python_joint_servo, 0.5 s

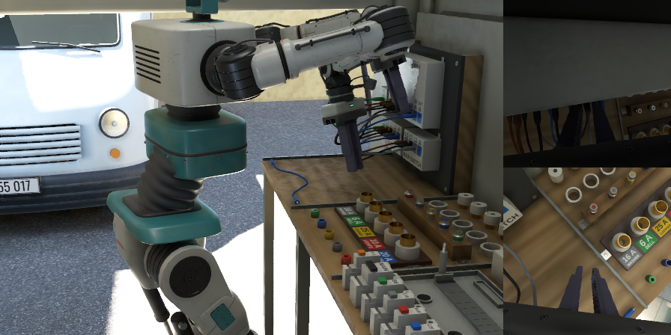R joints 107 25 -114 111 -88 84 -27, 414 -145 86, 9 -26 -96, -94 -35 1, 18. L joints 90 -4 -69 46 82 -83 30, 611 -89 200, 16 -35 -92, -32 -90 29, 18. Torso joints 336. Base. Camera -511 -1349 540, 44 85 -29, 88 -47 -1
right.servo_j([1.868, 0.428, -1.990, 1.936, -1.540, 1.458, -0.475])
right.gripper.move(0.018)
left.servo_j([1.567, -0.065, -1.202, 0.797, 1.426, -1.454, 0.530])
left.gripper.move(0.018)
torso.move(0.336)
base.move(0.000, 0.000, 0.000)

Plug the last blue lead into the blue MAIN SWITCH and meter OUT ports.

right.servo_j([1.843, 0.354, -1.959, 2.052, -1.462, 1.477, 0.017])
left.servo_j([1.547, 0.193, -1.169, 1.259, 1.415, -1.570, 0.852])
